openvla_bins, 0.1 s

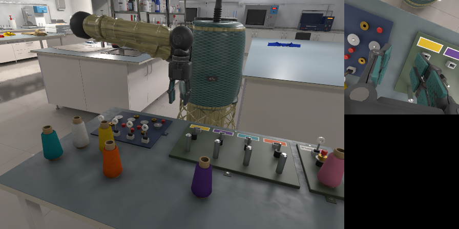R 29 -65 863, -2 90 43, 95 15 -26, 46. Camera 455, 3 -90 -43

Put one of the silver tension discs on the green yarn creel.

112 138 132 128 129 129 105
